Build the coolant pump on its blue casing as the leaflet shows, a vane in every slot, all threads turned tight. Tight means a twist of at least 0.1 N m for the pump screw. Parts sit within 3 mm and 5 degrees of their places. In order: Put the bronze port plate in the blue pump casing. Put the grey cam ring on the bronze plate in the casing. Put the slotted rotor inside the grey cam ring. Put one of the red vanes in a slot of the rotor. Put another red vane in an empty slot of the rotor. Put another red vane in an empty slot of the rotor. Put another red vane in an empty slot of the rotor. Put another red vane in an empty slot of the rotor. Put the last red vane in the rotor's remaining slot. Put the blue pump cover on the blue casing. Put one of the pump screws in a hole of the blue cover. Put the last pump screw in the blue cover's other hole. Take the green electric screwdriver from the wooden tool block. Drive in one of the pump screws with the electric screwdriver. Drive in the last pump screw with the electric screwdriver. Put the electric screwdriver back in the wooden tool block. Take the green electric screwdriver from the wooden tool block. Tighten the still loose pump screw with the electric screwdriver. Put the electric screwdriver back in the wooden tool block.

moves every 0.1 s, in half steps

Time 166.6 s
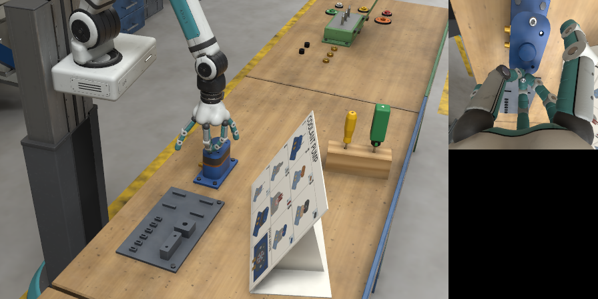C533 R498724595501600496535496406001t500491645i589471645m505506645r495506645l411471645e449577626

R497510499
R497510499
hold
hold
Rm497496498r502496498
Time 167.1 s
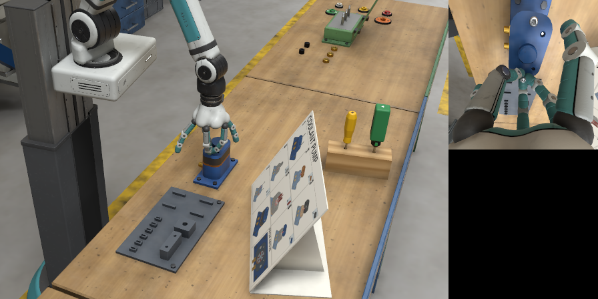C533 R498726595501600496535496406001t500491645i589471645m505506645r495506645l411471645e450578626

Rt500502499m498498499r501498499
R498496501t500499500m500500499r501500500
Rm500500499r500501500
R497498499m501501500
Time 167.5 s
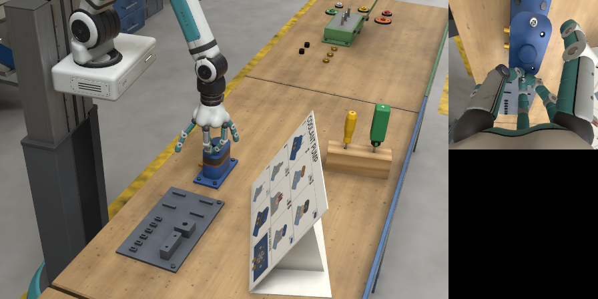C533 R498726595501600496535496406003t500490645i589471645m506507645r494507646l411471645e450577626

Rt500499500r499501500
Rt500498500m501502500r499502500
Rt500495500i503499499m503504500r497505500l497499499
R498496501t500494501i512496493m503505501r496505501l488496493
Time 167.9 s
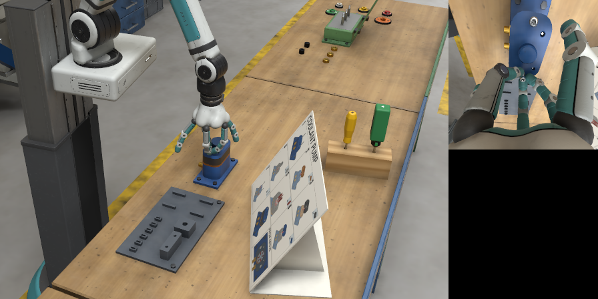C533 R498726595501600496535496406007t500488645i590471645m507509645r493509645l410470645e450578626

R498484501i513496492m503505501r497505501l485495491
R497470499t500497501i513496492l483495489
R497460499i511497492m501502501l488497491
R497458499i509497493l492498493
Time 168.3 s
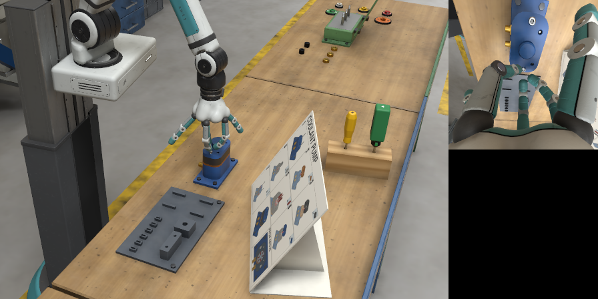C533 R498720595501600496535496406018t500483646i606466635m510513646r490514646l392465633e446575628

R497466499i507498494
R497474499m500501500
Rl498499499
Ri501499499
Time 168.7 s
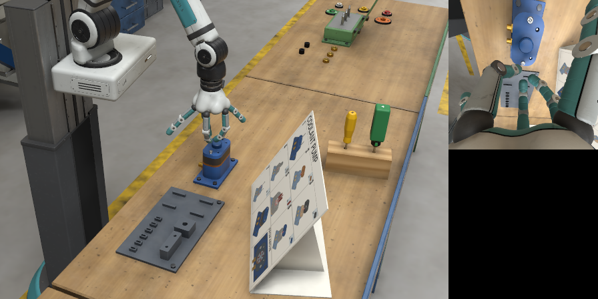C533 R498715595501600496535496406019t500482647i612464630m510514646r490514646l388464629e442573630

R497498499
hold
Rt500499500m501500500r499501500
Rt500489504i496501504m506508504r493509504l504501504
